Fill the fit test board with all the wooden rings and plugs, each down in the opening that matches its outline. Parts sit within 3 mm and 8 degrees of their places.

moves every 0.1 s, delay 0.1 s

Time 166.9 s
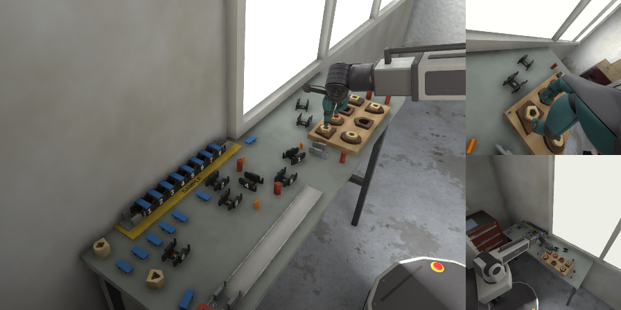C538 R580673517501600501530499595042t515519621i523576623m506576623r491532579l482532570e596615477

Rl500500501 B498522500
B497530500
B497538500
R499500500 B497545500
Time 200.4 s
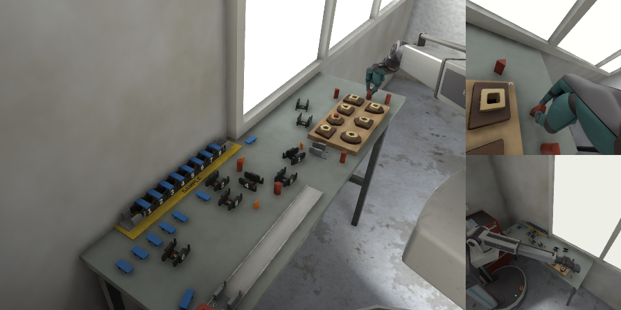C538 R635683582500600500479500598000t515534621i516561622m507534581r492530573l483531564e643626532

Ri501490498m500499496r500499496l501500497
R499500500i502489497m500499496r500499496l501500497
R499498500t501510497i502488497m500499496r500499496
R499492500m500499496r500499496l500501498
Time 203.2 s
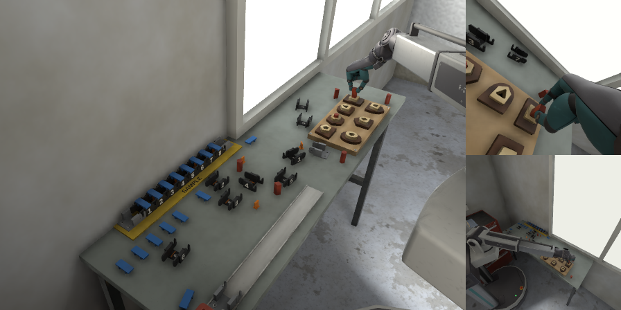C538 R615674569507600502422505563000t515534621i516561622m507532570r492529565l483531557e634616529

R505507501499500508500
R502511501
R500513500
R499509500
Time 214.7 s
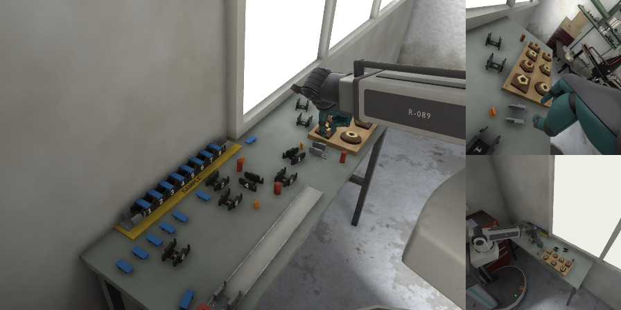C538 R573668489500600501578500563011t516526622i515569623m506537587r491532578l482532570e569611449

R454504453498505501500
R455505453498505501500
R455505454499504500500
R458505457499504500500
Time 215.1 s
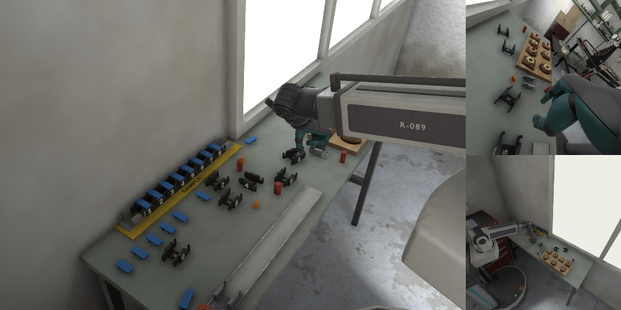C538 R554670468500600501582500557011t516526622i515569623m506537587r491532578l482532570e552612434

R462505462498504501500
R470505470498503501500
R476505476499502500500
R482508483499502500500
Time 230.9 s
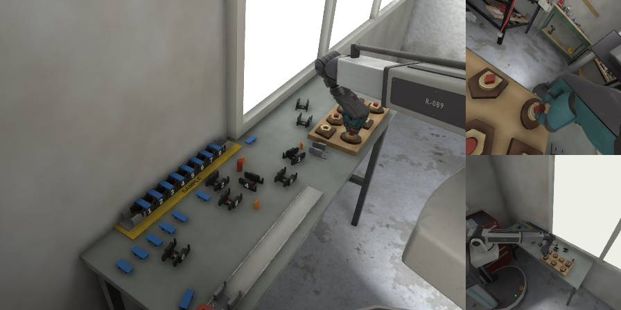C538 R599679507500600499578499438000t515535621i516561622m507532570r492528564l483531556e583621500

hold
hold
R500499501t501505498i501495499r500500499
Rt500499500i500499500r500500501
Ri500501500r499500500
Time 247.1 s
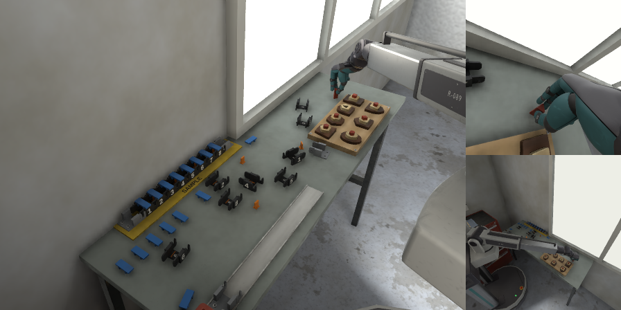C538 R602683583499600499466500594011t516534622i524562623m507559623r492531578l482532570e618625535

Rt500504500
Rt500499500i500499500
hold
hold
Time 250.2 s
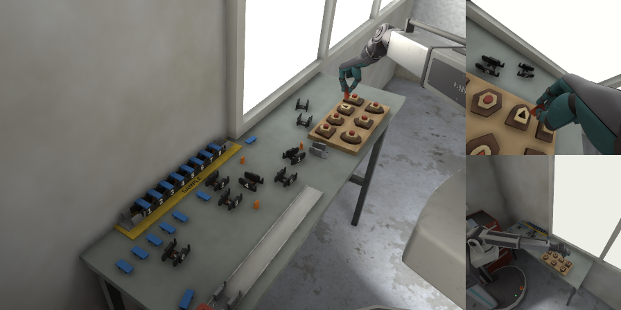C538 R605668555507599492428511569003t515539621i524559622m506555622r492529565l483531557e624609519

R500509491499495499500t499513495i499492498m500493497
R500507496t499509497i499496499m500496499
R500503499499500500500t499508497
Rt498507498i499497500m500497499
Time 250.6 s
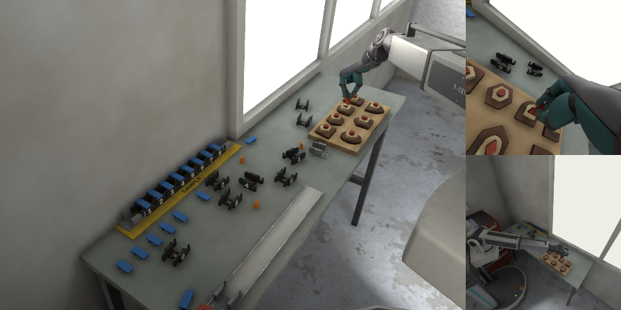C538 R605670552508599492424512564003t515538621i524559622m506555623r492529564l483531557e625612516

Rt498506498i499498499
R499500501500499500500t498504499m500498499r500500499l501500501
R499502501499494501500i499499500r500501500l501500502
R499504502499490503500t499503499r500501501l501500503
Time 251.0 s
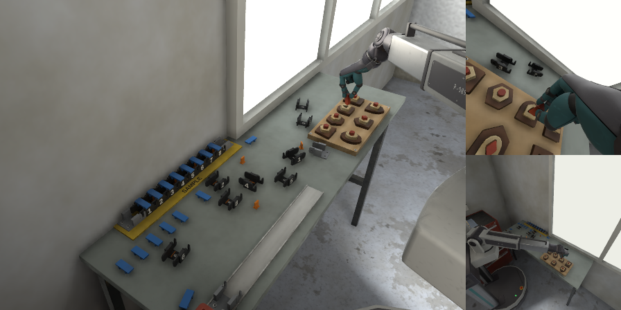C538 R605671552508599491424512563004t515537622i524559622m506555623r492529564l483531557e625612517

R500506502499488504500m500499500r500500502l501500504
R500506502499488503500i500497499
R499505502499492502500t499504498m500499499
R498503501t499505498i499496499m500498499
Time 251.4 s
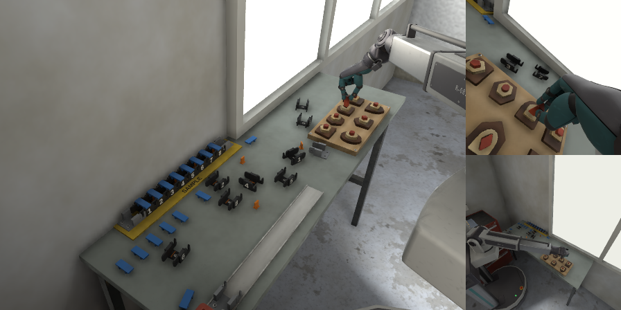C538 R605673552505599491414509549005t514537622i524560622m506555623r492529567l483530559e628615522

R498502501t500508497i499495499m500496498r499500498
R498501501t501513495i498492498m500494497r499500497l500501500
R500501500502500504500t501514495i498491498m500493497l500501499
R502502499505500507500r500500496l501500498
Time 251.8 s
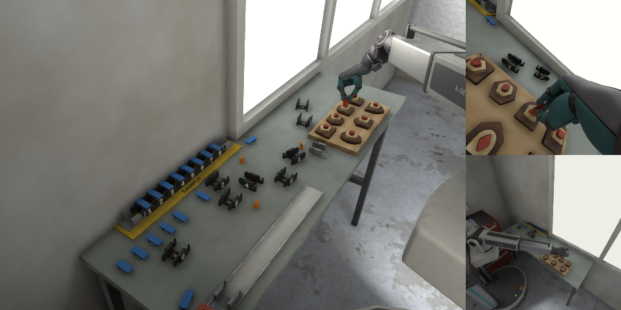C538 R604674553504599491413508549003t514538621i524559622m506554623r492529567l483531559e628616523

R504505498506500508500t500509497i499495499m500495498
R504508497505500506500t500508498i499496499m500497499l501500499
R502511498503501504500t500506498i499497499m500498499l501500501
R500512499t500505499i499498500m500499500r500501499l501500502
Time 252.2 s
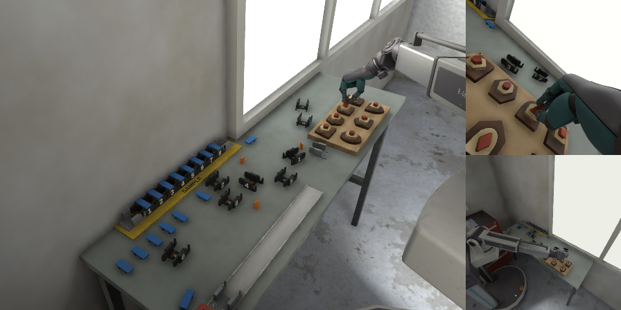C538 R605676552494600498413496549004t514538622i524559622m506554623r492529564l483531557e633620519

R499509500500500500500t500503499i499499500r500501502l501500504
Rr499500503l500500505
Rr499500503l500500505
Rt500502499i500499500m500499499r499500503l500501505
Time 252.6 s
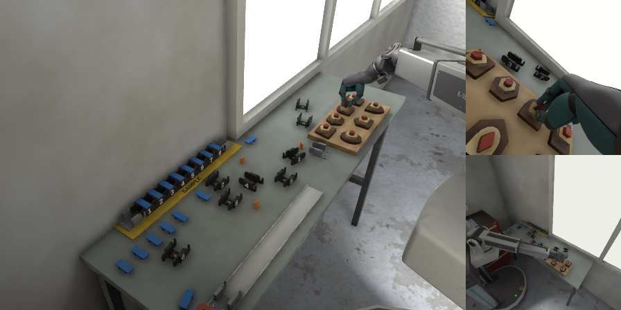C538 R605679552493600499413495549005t515537622i524560622m506555623r492529568l483531560e634623518

Rl501500502
Rt500501500m500499500r500500499l500500499
R500499501t499500500i499500500m500500501r500500497l500500498
Rt500499500i500501500m500501500
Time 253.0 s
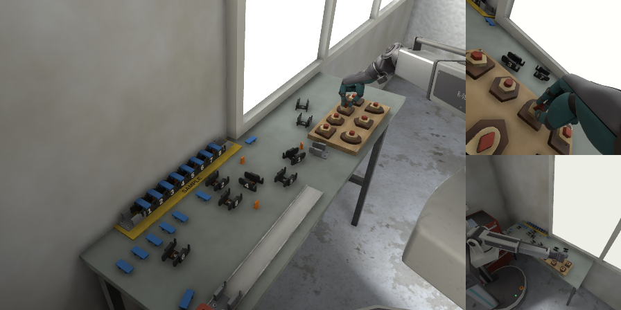C538 R605679552493600499413495549006t515536622i524560622m506555623r492530570l482531562e634623518

Ri500501500m500502500
Rt500499500i500501500
Rt500497500i500503500m500504500
Rt500494500i499507500m500510500r500500502l500500502
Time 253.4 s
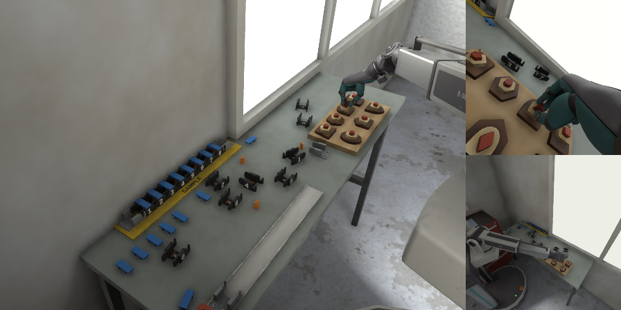C538 R605679552493600499413495549009t515535622i524562623m506556623r492530568l482531561e634623518

Rt500494500i500508500m500512499r500500505
Ri500504500m500507500r500501507l501500506
R499498500t500499500i500499500m500501500r500501506l500501508
R499488500t500497500i500501500m500501500r500501504l500502507
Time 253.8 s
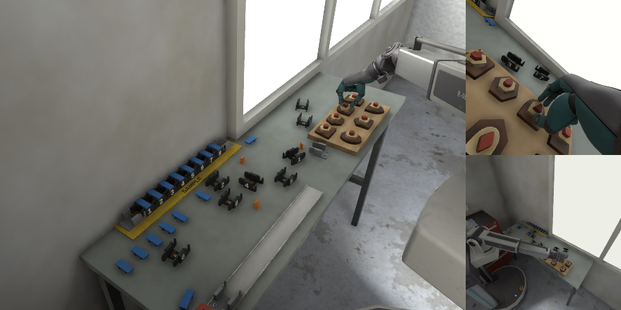C538 R605679552493600499413495549024t515529622i524569623m506567623r492530574l482531565e634623518

R500476500t500494500i500505500m500505500r500501503l500501502
R500467498t501491500i500509500m500509500l500501502
R500460495t501489500i500511500m500511500
R501455486t500490500i500510500m500510500
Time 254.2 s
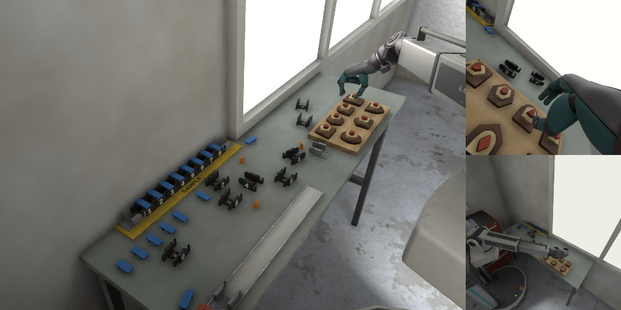C538 R605668551494600499413495549036t515523622i524575623m506573623r492531578l482532569e634615518

R502451476i500505500
R504460463i500501500
R505475454
R505489453
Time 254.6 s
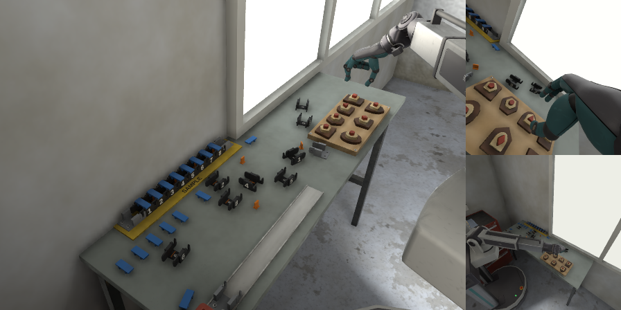C538 R607650539494600499413495549052t515515622i524582623m506581623r492531578l482532570e635599507

R504498458
R503503466
R503503474
R502502485
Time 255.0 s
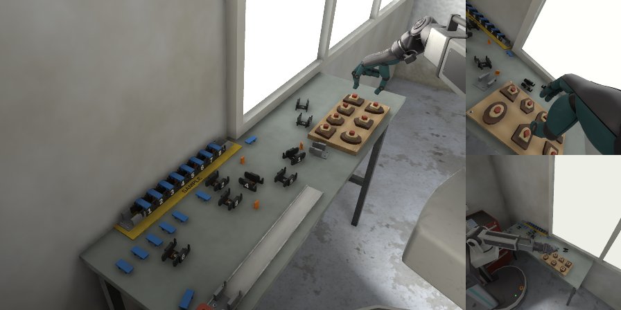C538 R609648522493600499413495549052t515514622i524581623m506581623r492531578l482532570e636597489

R500501495
hold
hold
hold
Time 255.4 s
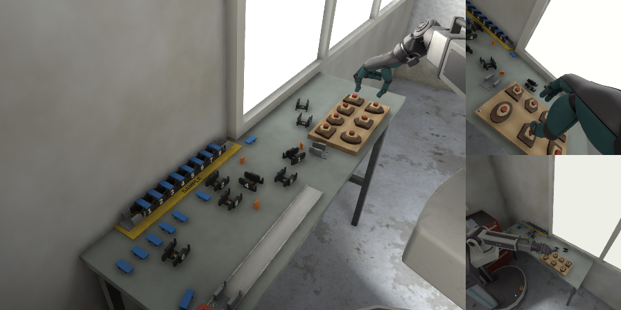C538 R609649520493600499413495549052t515514622i524581623m506581623r492531578l482532570e637597485

hold
hold
hold
hold
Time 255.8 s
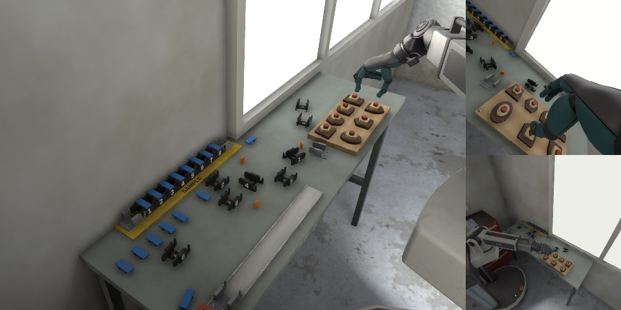C538 R609649520493600499413495549052t515514622i524581623m506581623r492531578l482532570e637597485

hold
hold
hold
hold
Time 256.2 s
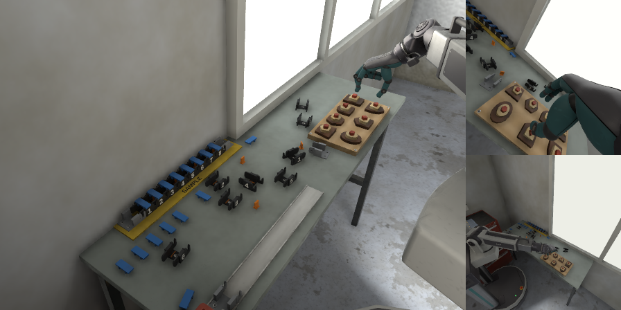C538 R609649520493600499413495549052t515514622i524581623m506581623r492531578l482532570e637597485

done
